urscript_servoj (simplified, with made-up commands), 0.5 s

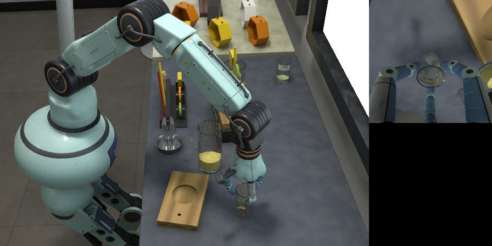R joints 37 39 79 6 56 -138, 457 -351 77, 0 1 -100, -13 99 1, 45, tips 0 -30 146, 26 15 146, -27 15 146. Torso joints 272. Base. Camera 306 -1176 997, 0 78 -63, 100 -3 -4
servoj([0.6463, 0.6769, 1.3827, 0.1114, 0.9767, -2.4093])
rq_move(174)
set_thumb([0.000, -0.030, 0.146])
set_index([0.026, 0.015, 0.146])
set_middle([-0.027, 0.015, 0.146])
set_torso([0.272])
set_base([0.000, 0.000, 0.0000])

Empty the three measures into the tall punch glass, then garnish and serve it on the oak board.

servoj([0.6458, 0.6777, 1.3853, 0.1098, 0.9717, -2.4081])
rq_move(153)
set_thumb([0.000, -0.037, 0.146])
set_index([0.032, 0.019, 0.146])
set_middle([-0.033, 0.019, 0.146])
set_base([0.000, 0.000, -0.0001])
